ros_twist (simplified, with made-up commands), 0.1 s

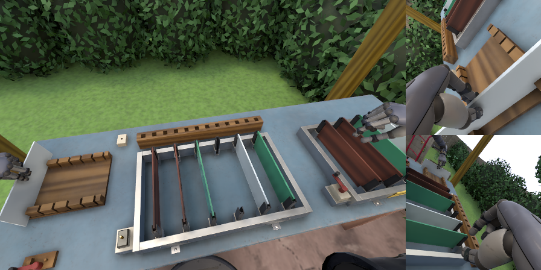R 385 -499 276, 18 47 -87, 32 81 50, 10, tips 15 29 125, 15 65 125, 6 43 74, -10 41 66, -21 39 60. L 491 562 105, 27 -8 -96, -4 99 -10, 0, tips 14 -38 125, 23 -53 126, 7 -53 124, -10 -42 57, -22 -41 52. Base. Camera 127 -11 659, 64 -9 -76, -13 -99 0

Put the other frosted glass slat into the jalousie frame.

right_twist: {linear: {x: 0.000, y: 0.000, z: 0.000}, angular: {x: 0.00, y: 0.00, z: 0.00}}
right_gripper: {position: 0.010}
right_thumb: {thumb_x: 0.000, thumb_y: 0.000, thumb_z: 0.000}
right_index: {index_x: 0.000, index_y: 0.000, index_z: 0.000}
right_middle: {middle_x: 0.000, middle_y: 0.000, middle_z: 0.000}
right_ring: {ring_x: 0.000, ring_y: 0.000, ring_z: 0.000}
right_little: {little_x: 0.000, little_y: 0.000, little_z: 0.000}
left_twist: {linear: {x: 0.002, y: 0.000, z: 0.021}, angular: {x: 0.00, y: 0.00, z: 0.00}}
left_gripper: {position: 0.000}
left_thumb: {thumb_x: 0.005, thumb_y: -0.011, thumb_z: -0.001}
left_index: {index_x: -0.006, index_y: 0.010, index_z: -0.007}
left_middle: {middle_x: 0.000, middle_y: 0.000, middle_z: 0.000}
left_ring: {ring_x: -0.009, ring_y: -0.010, ring_z: -0.009}
left_little: {little_x: -0.005, little_y: -0.013, little_z: -0.012}
cmd_vel: {linear: {x: 0.000, y: 0.000}, angular: {z: 0.00}}
